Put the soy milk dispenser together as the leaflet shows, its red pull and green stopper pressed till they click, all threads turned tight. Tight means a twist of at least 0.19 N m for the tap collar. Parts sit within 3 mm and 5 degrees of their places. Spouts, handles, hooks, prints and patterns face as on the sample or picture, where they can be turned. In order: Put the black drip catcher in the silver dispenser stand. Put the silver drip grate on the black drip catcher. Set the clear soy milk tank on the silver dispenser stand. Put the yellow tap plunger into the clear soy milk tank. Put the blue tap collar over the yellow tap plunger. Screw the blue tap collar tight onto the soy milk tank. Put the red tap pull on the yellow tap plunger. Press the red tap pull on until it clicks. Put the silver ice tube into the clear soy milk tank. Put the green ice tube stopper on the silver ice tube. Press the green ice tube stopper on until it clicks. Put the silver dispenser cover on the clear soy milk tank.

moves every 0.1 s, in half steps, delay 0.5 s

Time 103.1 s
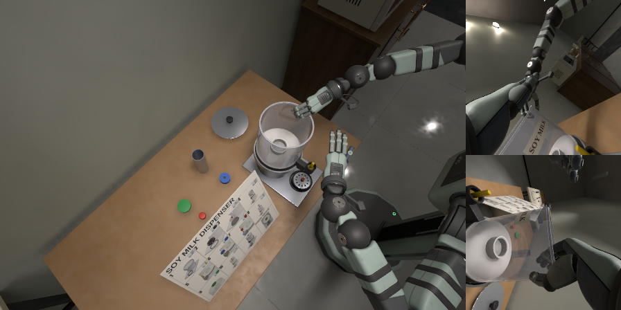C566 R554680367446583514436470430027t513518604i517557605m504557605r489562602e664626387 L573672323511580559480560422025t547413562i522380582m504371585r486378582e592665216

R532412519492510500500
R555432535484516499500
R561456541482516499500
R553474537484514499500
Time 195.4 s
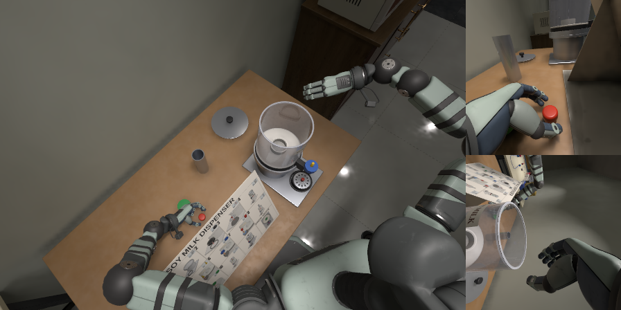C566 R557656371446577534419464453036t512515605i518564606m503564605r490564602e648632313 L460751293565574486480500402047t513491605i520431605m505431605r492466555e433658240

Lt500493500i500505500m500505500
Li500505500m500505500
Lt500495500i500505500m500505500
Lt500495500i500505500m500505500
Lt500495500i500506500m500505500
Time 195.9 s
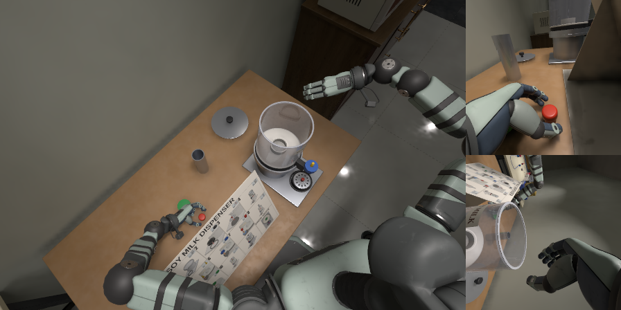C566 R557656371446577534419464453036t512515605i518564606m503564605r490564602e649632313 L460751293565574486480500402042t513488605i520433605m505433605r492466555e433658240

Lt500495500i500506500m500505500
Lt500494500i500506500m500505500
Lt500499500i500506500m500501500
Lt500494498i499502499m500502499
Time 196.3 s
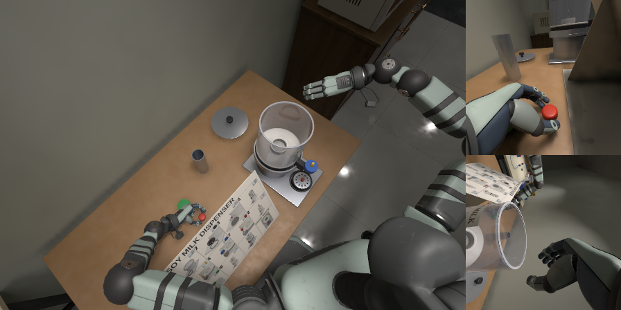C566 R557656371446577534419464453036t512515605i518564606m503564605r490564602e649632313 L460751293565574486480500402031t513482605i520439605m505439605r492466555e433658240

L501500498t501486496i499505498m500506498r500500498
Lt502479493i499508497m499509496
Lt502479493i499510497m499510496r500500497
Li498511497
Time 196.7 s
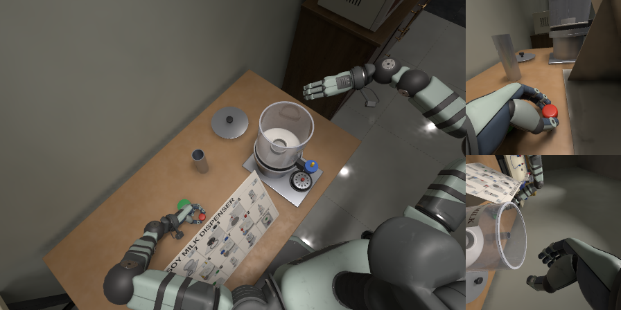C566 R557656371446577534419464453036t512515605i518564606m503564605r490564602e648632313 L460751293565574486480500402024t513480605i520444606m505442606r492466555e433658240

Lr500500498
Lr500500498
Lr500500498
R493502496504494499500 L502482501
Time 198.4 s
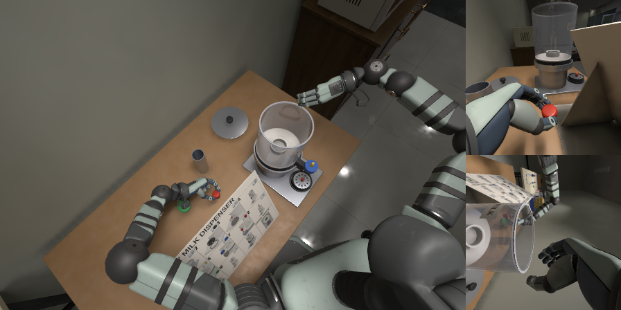C566 R553661370439573532430470436036t512515605i518564606m503564605r490564602e645633316 L480721314567568470456503410021t513477604i520444605m505443605r492465547e440643253

L561416519506464502500
L560416509506462502500
L559416498506462502500
L559414490505462504500
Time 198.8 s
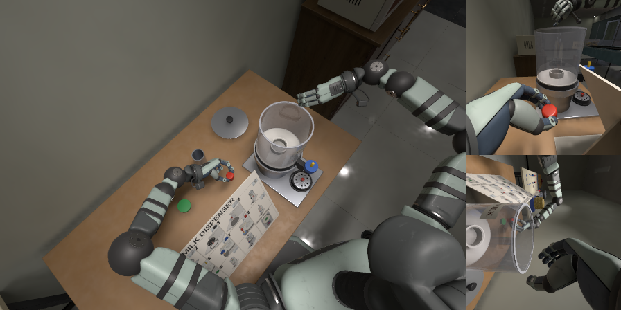C566 R553662370439573532430470436036t512515605i518564606m503564605r490564602e645633316 L493705327572566479466506406021t513477604i520444605m505443605r492464546e443635254

L562412480505462505500
L565412475503464505500
L574420473501468504500
L584432476498472506500e591426488
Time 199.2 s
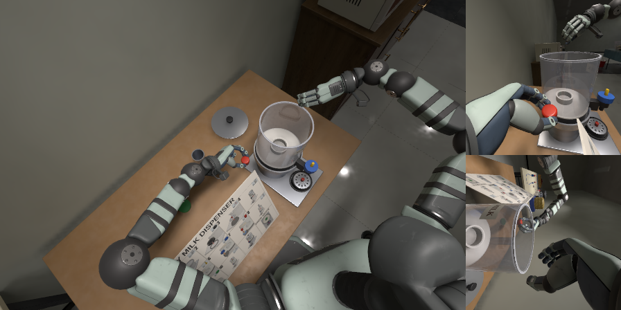C566 R553661370439573532430470436036t512515605i518564606m503564605r490564602e645633316 L507686332574567502493510401021t513477604i520444605m505443605r492464546e446622247

L594452483498478506500e585450514
L602476492497484503500e582468542
L604504499494492500500e581486565
L605526505492498500500e585494572
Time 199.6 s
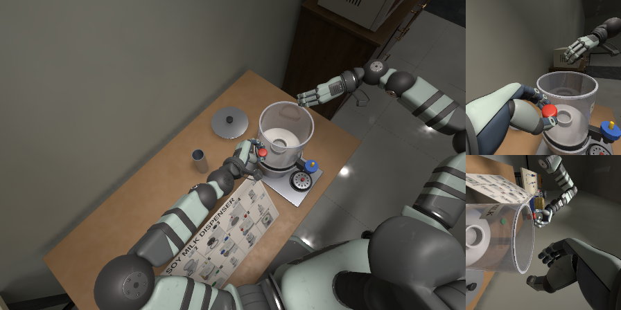C566 R553661370439573532430470436036t512515605i518564606m503564605r490564602e645633316 L521667329568569524520513403021t513477604i520444605m505443605r492464546e460604239

L602540508492500500500t500481494e595500569
L597550511492500500500
L578564512492496498500
L547580511493490496500
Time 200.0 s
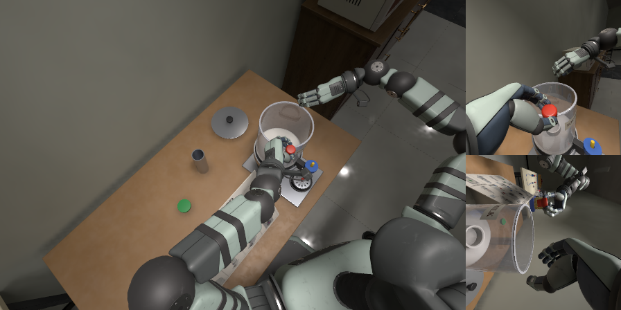C566 R553661370439573532430470436036t512515605i518564606m503564605r490564602e644633316 L542659326561572532533513407021t513477604i520444605m505443605r492464546e479596247

L514584510493484496500
L488574507495482496500
L479552502497484497500
L482532499498488499500
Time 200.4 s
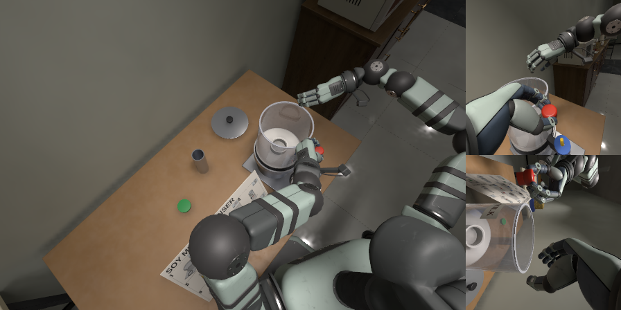C566 R553662370439573532430470436036t512515605i518564606m503564605r490564602e644633316 L565669329561574527534506406021t512477604i519444605m505443605r492464546e500597260

L488516497
L495506496500498500500
L499500498
Lt503481494
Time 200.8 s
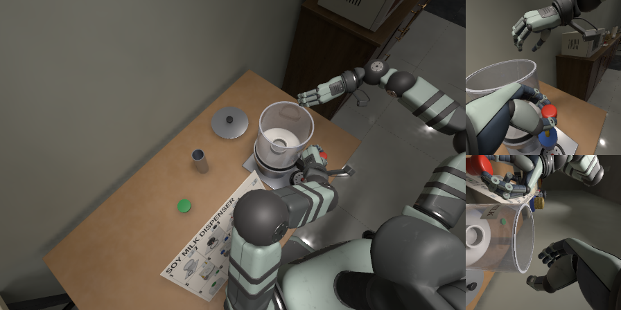C566 R553662370439573532430470436036t512515605i518564606m503564605r490564602e644633316 L567686331560574530545501410021t511477604i519444605m505443605r492464546e510603269

hold
hold
hold
hold
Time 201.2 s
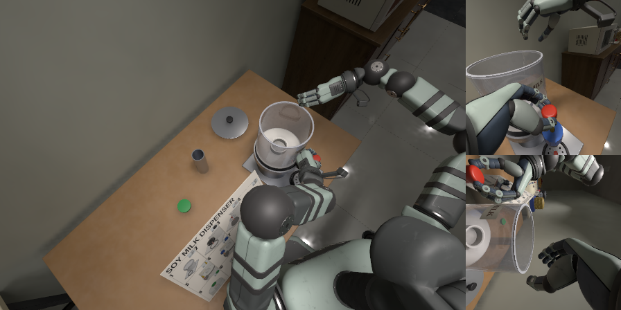C566 R553661370439573532430470436036t512515605i518564606m503564605r490564602e644633316 L565689331559574532548500412021t511477604i519444605m505443605r492464546e511604270

L497498497
hold
hold
hold
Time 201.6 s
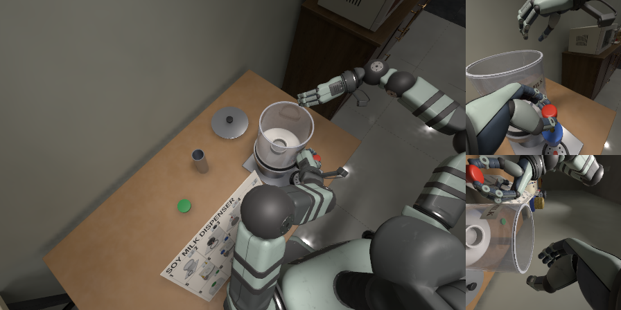C566 R553661370439573532430470436036t512515605i518564606m503564605r490564602e644633316 L565689332559574532548500412021t512477604i519444605m505443605r492464546e511604270

R498530493t500504500i500496500m500496500r500496500
R496562491501500498500t500506500i500494500m500495500r500495500
R498568493m500495500r500495500
R497560495t500505500i500494500m500495500r500495500
R497536495t500505500i500494500m500495500r500494500
R499512496i500494500m500495500r500494500
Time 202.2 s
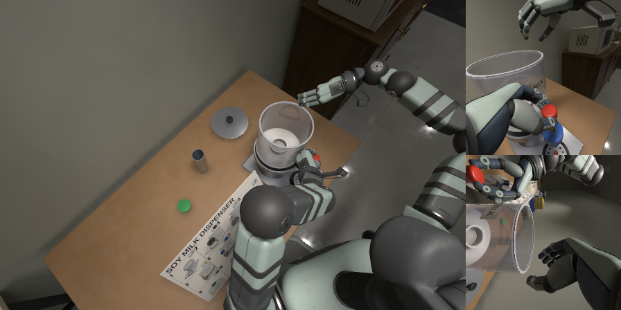C566 R553662370439573532430470436036t512515605i518563606m503564605r490564602e645633317 L565689332559574532548500412021t512477604i519444605m505443605r492464546e511604270

Rt500504500i500494500m500495500r500494500
Rt500505500i500494500m500495500r500494500
R499498498t500505500i500494500m500495500r500494500
R499500498t500505500i500493500m500495500r500494500
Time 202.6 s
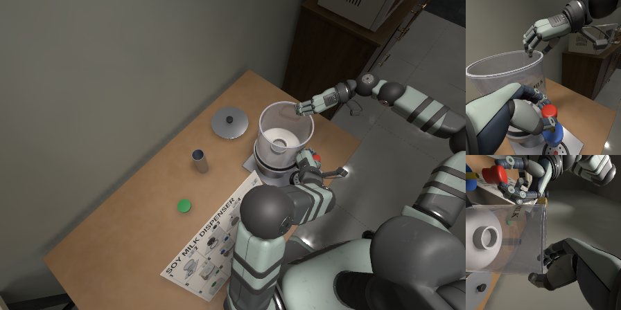C566 R553676369440573532430470436023t512521605i518556606m503557605r490558602e645637318 L565689332559574532548500412021t512477604i519444605m505443605r492464546e511604270

Rt500501500i500494500m500495500r500499499
R499500498500502500500i500495499m500495500
Rm500495500
R499500498t502518494i499490496m500497498r500497499
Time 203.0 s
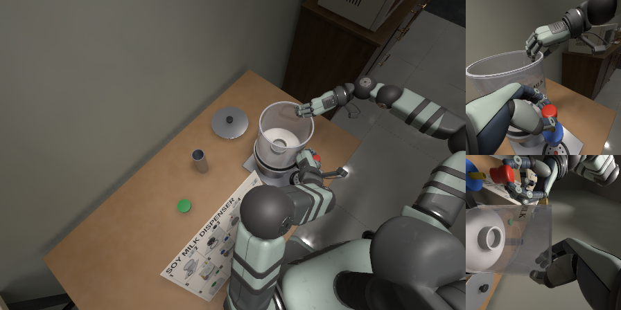C566 R553677369440573532430470436011t513527605i518549606m503551605r490550603e645637318 L565689331559574532548500412021t512477604i519444605m505443605r492464546e511604270

R499500498t504533484i498482491m500493495r500495498
R499502498t507541473i498478486m501489492r501493497
Rt507539474
Rt508539475i498478486
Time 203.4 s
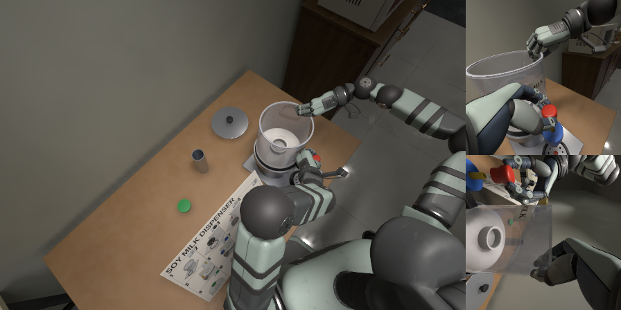C566 R553677369440573532429470436004t512527605i518542605m503545606r490550602e645637318 L565689332559574532548500412021t512477604i519444605m505443605r492464546e511604270

Rm503488493
hold
hold
hold
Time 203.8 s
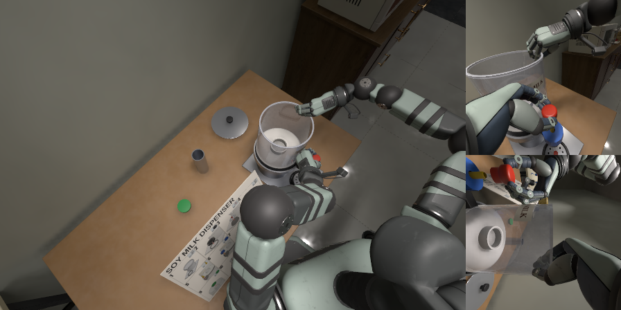C566 R553677369440573532429470436000t511531604i517539604m502544605r490550602e645637318 L565689332559574532548500412021t512477604i519444605m505443605r492464546e511604270

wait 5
L499500498
L501504498499500502500
L501508498499500504500
L501510498i499512496m500509497
L500508500499500502500
L500508500499500504500e498512514
L499508498e493516519
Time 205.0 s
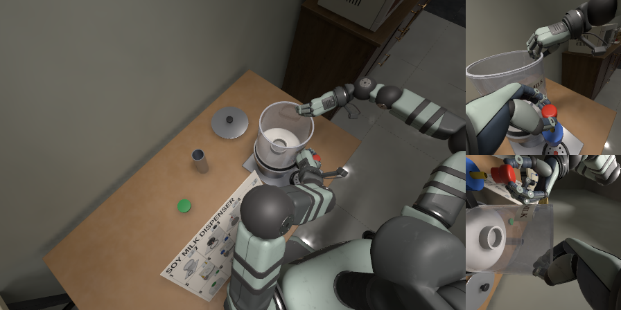C566 R553677369440573532429470436000t511531604i517539604m502544605r490550602e645637318 L565690332558575532548500412021t512477604i519444605m505443605r492464546e512604270

L499508498e493516519
L499508498e496514515
Rt510539475r500493497 L499510498
L499510498
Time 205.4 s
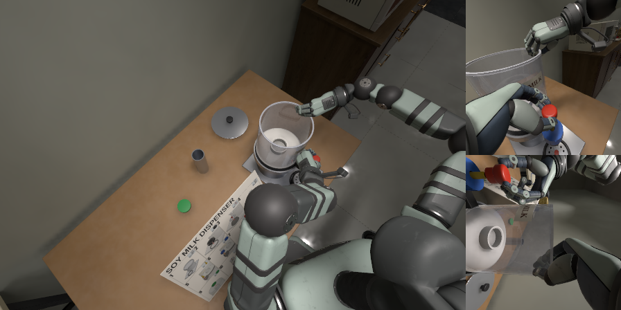C566 R553677369440573532429470436000t511531604i517539604m502544605r490550602e645637318 L566692332556576531548501412021t512478604i520445605m505443605r492464546e513606272

L499508498e499512512
L499508498e491516516
L499510498e491518518
L499508498e494516515
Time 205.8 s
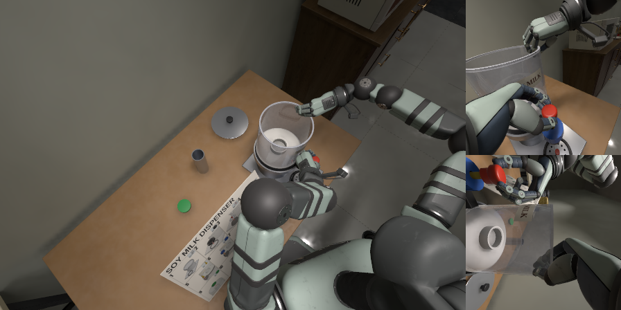C566 R553677369440573532429470436000t511531604i517539604m502544605r490550602e645637318 L566694332556577531548501412021t512478604i520445605m505444605r492464546e512608275

L497510497
L499512498
R499498498500500500500 L499498498500500500500
hold
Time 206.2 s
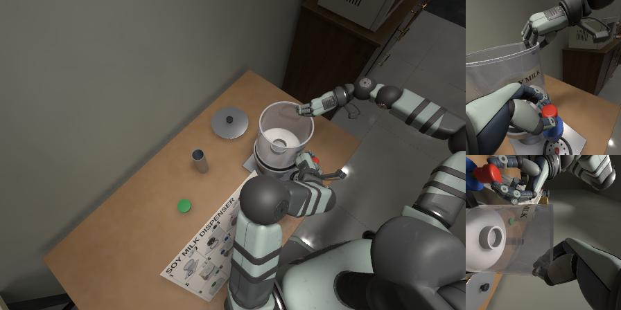C566 R553677369440573532429470436000t511531604i517539604m502544604r489550602e645637318 L566697332556577531548501412021t513478604i520445605m505444605r492464546e510611277

hold
hold
hold
hold
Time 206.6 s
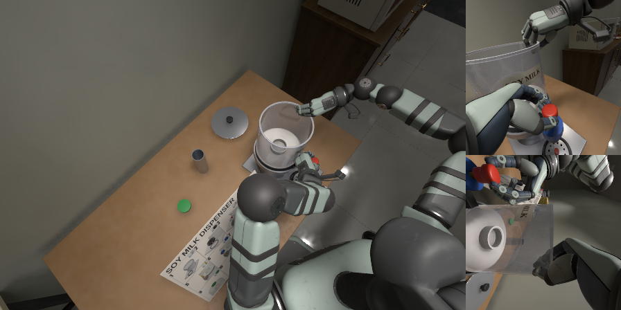C566 R553677369440573533429471436000t511531604i517539604m502544605r489550602e645637318 L566697332556576532548501412021t514478605i520445605m505444605r492464546e510612278

Lt501484495i498509497m500506498
Lt500494498i499503499m500502499
L499502498t500501500i500499500m500499500
hold
Li500499500m500499500
Lt499500500i500499500m500499500
Lt500502500i500497500m500497500
Lt500506500i500494500m500492500r500501502
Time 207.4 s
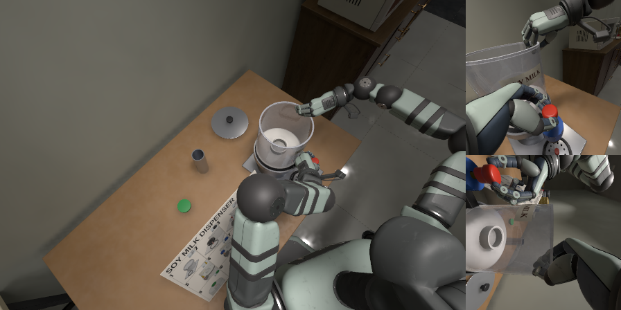C566 R553677369440573532429471436000t511531604i517539604m502544605r489550602e645637318 L566697332556576532548501412023t513480604i520444605m505444605r492464546e510611278

Lt499507500i500494500m500490500r500501504
Lt499504500m500490500r500501504
Li500498500m500491500r500501505
L494496500500498500500t500499500m500492500r500501505
L493496502m500492500
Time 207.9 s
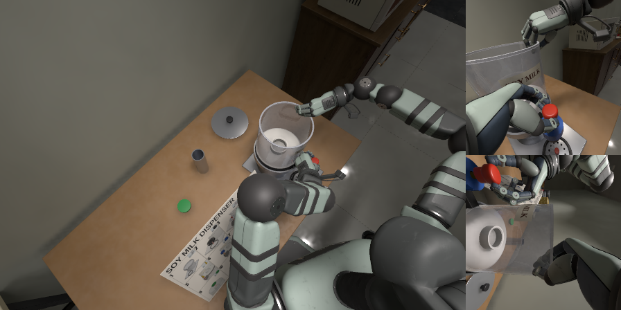C566 R553677369440573533429471436000t511531604i517539604m502544605r489550602e645637318 L566697332556576532548501412032t513484605i520439605m505440605r492465547e510612278

L493496502500500500500
Lr500500501
hold
Lm500493501
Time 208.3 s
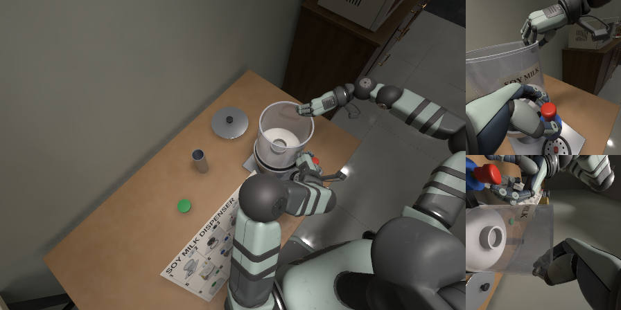C566 R553677369440573533429471436000t511531604i517539604m502544605r489550602e645637318 L566697331556577532548501413038t513487605i520436605m505436605r492466553e511612278

hold
L493492504
L493470502m500495500
L493446502
L493456502
Rt510538475i498477485m502489494 L493480502m500496499
hold
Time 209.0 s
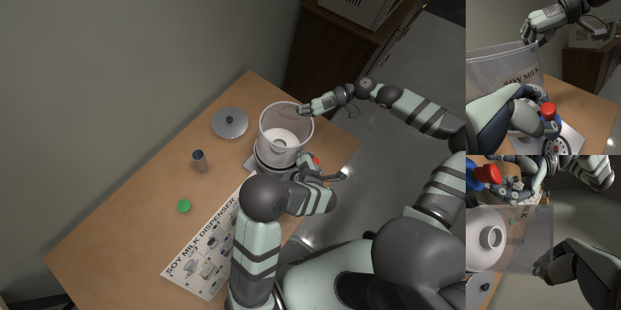C566 R553677369440573533429471436000t511531604i517539604m502544605r489550602e645637318 L566697331556577531548500412038t513486605i520436605m505433606r492466555e510612278

hold
L486492492502512509500t500498500i500501500m500498500
L476490481501524517500t500495500i500505500m500504500
L474490476500528521500t500495500
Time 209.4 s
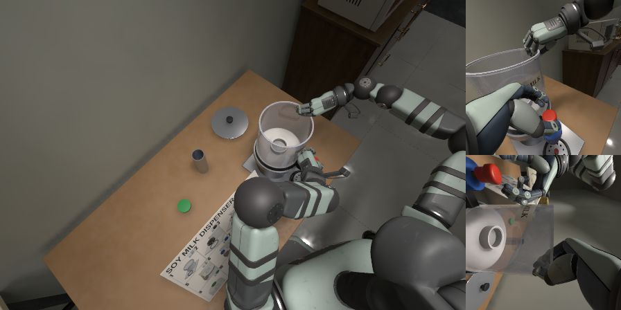C566 R553677369440573533429471436000t511531604i517539604m502544604r489550602e645637318 L566691331556577531548500412038t513486605i520436605m505433606r492466555e508608275

L476492474502528521500t500495500i500505500m500505500
L479494473504528522500t500495500i500505500m500505500
L479494473504528522500t500495500i500505500m500505500
L479494471504528522500t500495500i500505500m500505500
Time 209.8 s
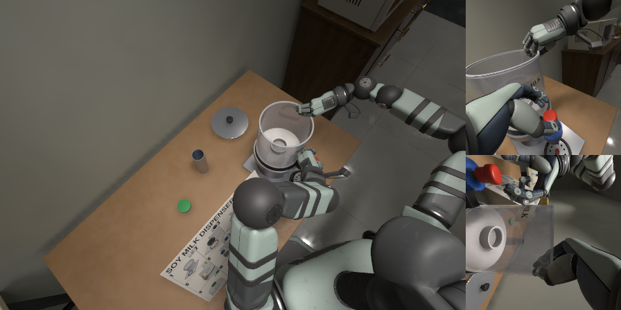C566 R553677369440573532429471436000t511531604i517539604m501544605r489549602e645637318 L564690330554580526540503409035t513484605i520437605m505436605r492466555e504607273

L479494471507528521500t500495500i500505500m500505500
L481496472509528519500t500495500i500505500m500505500
L480496474509528519500t500495500i500505500m500505500
L483496479509528519500t500495500i500505500m500505500
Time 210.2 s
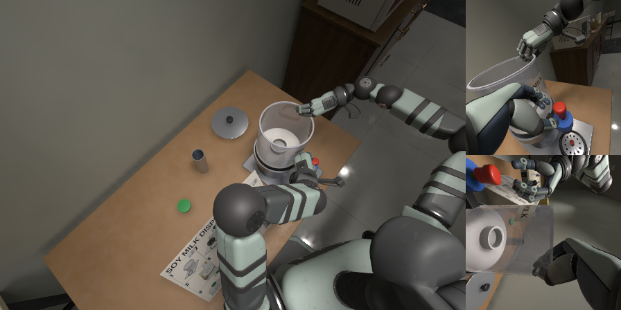C566 R553677369440573532429471436000t511531604i517539604m501544605r489549602e645637318 L560689325545587519522510403024t513479605i520443605m505441605r492466555e497604269

Rm503488493 L488496482511528520500t499495500i500505500m500505500
L493496488513528520500t499494500i500505500m500505500
L498494493513526518500t500494500i500505500m500505500
Rm501490494 L502496499516526517500m500505500
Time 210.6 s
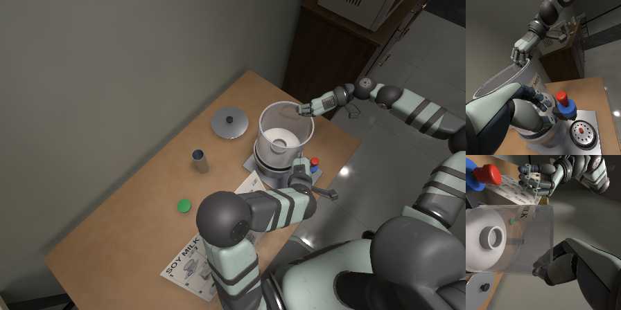C566 R553677369440573532429471436000t511531604i517539604m501544605r489549602e645637318 L555689319535593515499517401012t513473605i520449605m505447605r492466555e491602265

L506496502516526515500t500496499i499503499m500502499
L507496504517526513500t501491497i498505498m500504498r500500499
Rt510538475m500491495 L510496509516524511500t501486495i498507497m500506497r500500498
L530496534510514507500t501491497i499505499m500504499r500500497
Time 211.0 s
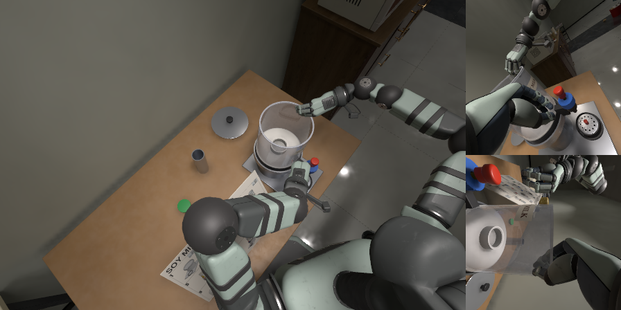C566 R553677369440573533429471436000t512531604i517539604m504544605r489550602e645637318 L553688316524596517475523406000t512467605i520455606m505453605r492466555e487602264

L549496560t501496499i500503500m500501500
Rm498493496 L553500561t500497499r500500498e544524544
L542502549t500498499i499502499r500499499
L521506527r500499501
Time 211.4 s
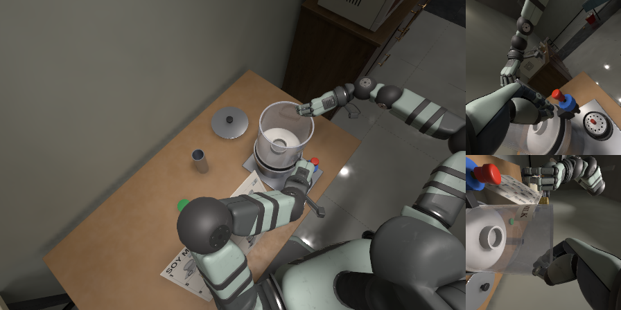C566 R553677369440573533429471436000t512531604i517539604m505544604r490550602e645637318 L554687318517595525455530416000t512463605i520458605m505456605r492466555e484604265

Ri498476485m500491495 L506510508r500500502
hold
hold
hold
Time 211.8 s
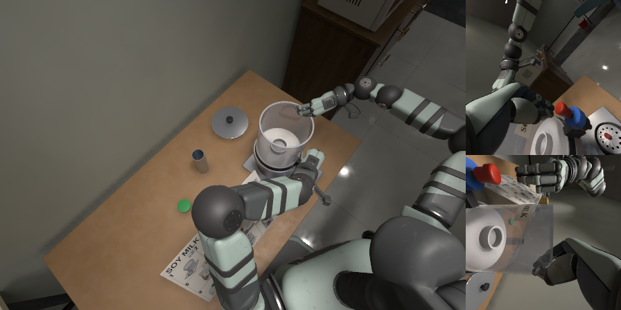C566 R553677369440573533429471436000t512532604i517540604m504544604r489550602e645637318 L565687331516595527451531419000t512464605i520459605m505457605r492466552e493608273

hold
hold
hold
hold
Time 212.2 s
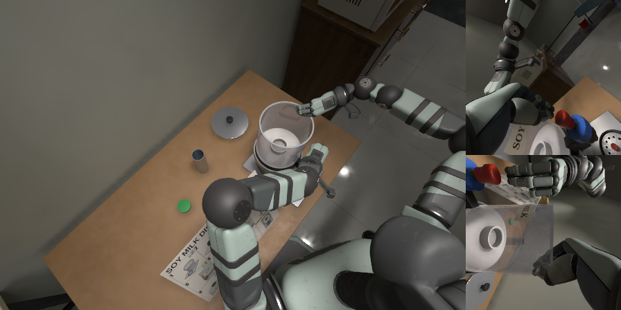C566 R553677369440573533429471436000t512531604i517539604m503544604r489550602e645637318 L566689332516595527451531419000t512465605i520460605m505457605r492466553e494609275

hold
Li501499500
R497500497 L501500498
R497504497 L501504496
R499510498 L501510496
R497514497 L499510496
R497516497 L501510498
L500510500
L498510499
L498510499t500497498
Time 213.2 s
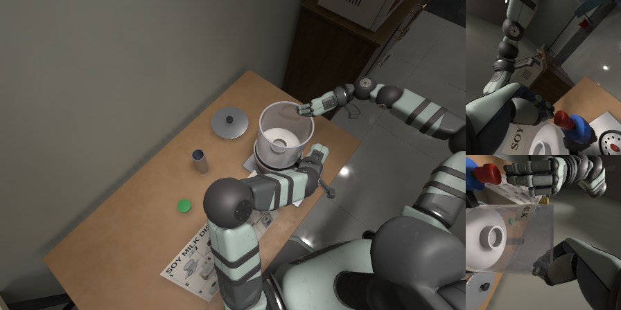C566 R553678369440573533429471436000t511532604i517539604m503544604r489550602e645637318 L566690332516595527451531419000t512465605i520460605m505457605r492466553e495610275

L499510498
L498514499t501488495i499504498m499506497
Rt512538476m501491496r501492496 L498518499t504470483i496512493m498514491r500500498
L496520499t506462473i494517489m498520486
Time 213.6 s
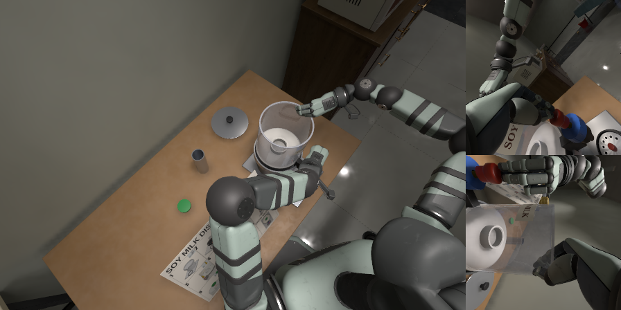C566 R553678369440572534429471436000t511532604i517539604m503544604r489550602e645637318 L567692332516595527451532419000t512465605i520460605m505457605r492466553e495611277

L496520499i494517489m498519487r500500498
L497522497t506467475r500500498
L497528497r500500498
L495532496t506468476i495516491m498518489r500500498
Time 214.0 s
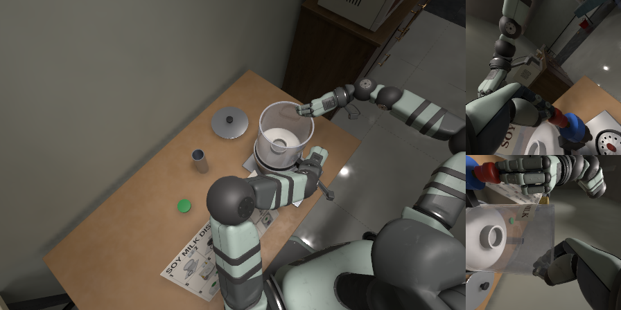C566 R553678369440572534429471436000t511532604i517539604m504544604r489550602e645637318 L567694332516595528451532419000t512460602i520461605m505457605r492466553e496612278

L495536496t507467476r500500498
L493540496r500499498
L493544496
R497502503500500500500 L499502504500500500500t505472480i496514492m498515491r500499498
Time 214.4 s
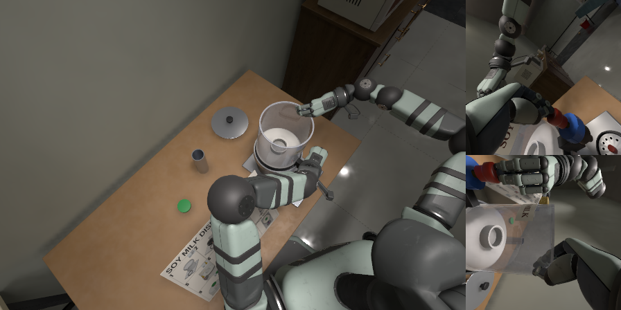C566 R553678369440572534429471436000t511532604i517539604m505543605r490550601e645637318 L567694332517594529452534419000t512457602i519462603m505458603r492466550e496612278

Lt503478486i498510495m498512494r500499498
Lt501486491i499506497m498508496
Lt500493495i502503499m498504499r500499498
Lt500501499i504498501m499500501
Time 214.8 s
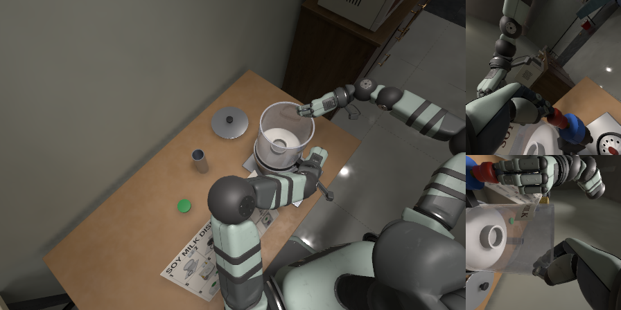C566 R553677369440572534429471435000t512531604i517539604m505543605r490550601e645637318 L567694332518594530452535419000t512456602i519462604m505458604r492465548e496613279

L497504495t499505501i502498501m502498502r499499500
R501502498 Li501498501r500500503
L499494496r500501504
L499484496
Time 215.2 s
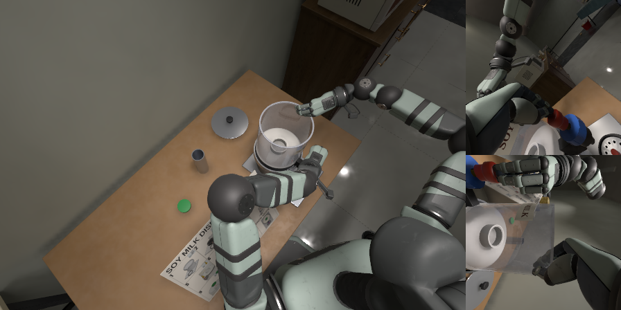C566 R553677369440572534429472435000t512531604i517540605m505543605r490550601e645637318 L567694333518594530452535419000t512455600i521462604m502459604r492464545e496612278

L499484498r500501503
Li500499500
L499496498
Rt512538475i498475484r500493497
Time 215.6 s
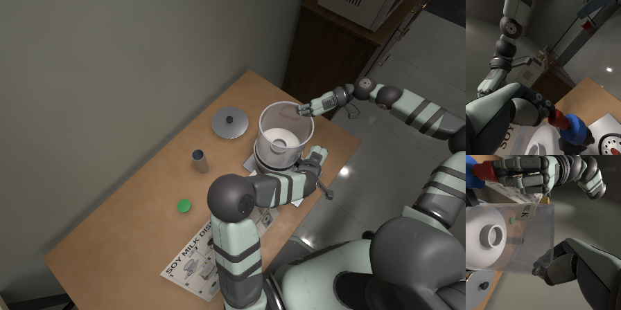C566 R553677369440572534429472435000t512532604i517540605m505544605r490550601e645637318 L567693333518594530452535419000t513457601i522459605m504458605r492464548e496612278

Rt511534481i498478487m499493496r500494497
Rt505515494i499490495m499497498r500497499 L497496495t497508502i502494502m500495502r500501501
Rt499500500i500501500m501500500r501500500 L495492495t496520502i503484503m500484502r500501503
Rt500499500m501500500r501500500 L495492495t496530502i503476504m499477502r500501504
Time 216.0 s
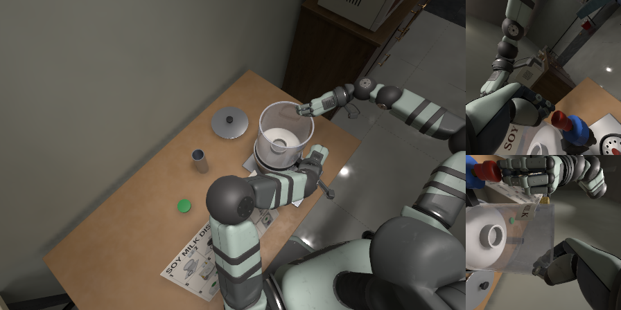C566 R553677369440572534429472435000t512532604i517540605m505544605r490550601e645637318 L567691333518594530452534419000t513458601i522460605m504459605r492465550e496611277

Ri499501500m501501500r500501500 Lt498527501i501478502m501479500r500500504
Rt501500500i500501500m500501500 Lt501516500i499484500m501487499
Rt501499500i500502500m500503500r500502500 Li499492498r500500501
Rt501495500i500508500m500507500r500506500 Lt502502501i498494498
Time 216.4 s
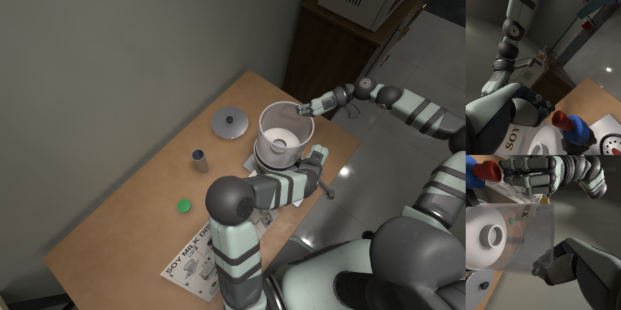C566 R553678369440572534429472435000t511530604i518541605m506544605r490551602e645637318 L567690333518594530452535419005t510469603i523452607m504449606r492466552e495610276

Rt501491500i499514500m499510500r500511500 L499498498t501500501
Rt501490500i500515500m498511500r500512500 Li498498498m501500500
Rt500491500i500513500m498510500r500511500 Li499500499
Rt500495500r500505500 Lt501500500
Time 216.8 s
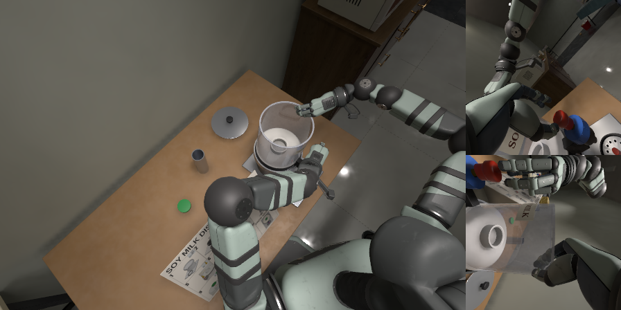C566 R553678370440572534429471435003t511529604i518543605m506546605r490552602e646637318 L567690333518594530452535419042t510489603i523435609m504433606r492466555e495610276

Rr500501500 Lt502499500i499501499
hold
Rr500498500
Rr500497500
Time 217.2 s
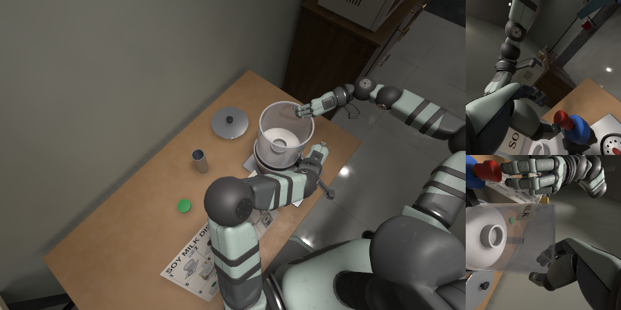C566 R553678370440572534429471436027t513519604i517558605m504558605r490565602e646637318 L567690333518594530452535419044t511489604i521433606m505432606r492466555e495610276

Rr500497500
Rr500497500 L499500498i500501500m500502499
L499512498t500496500i500504500m500505499
L501524498t500495501i500505501m500505500
L501530498i500505500m500505500
L501530498t500496500i500505500m500505500
L499518496t500496500i500506500m500505500
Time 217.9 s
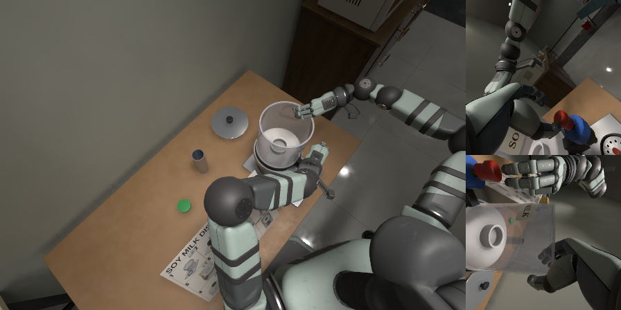C566 R553678370440572534429471435033t512516604i518562605m504561605r490564602e646637318 L567690333518594530452535419043t513488604i520434605m505432606r492466555e495610276

L499506496t500495500i500505500m500505500
Li500506500m500505500
Lt500501500i500501500m500505500
Lt500497499i500502499m500501499
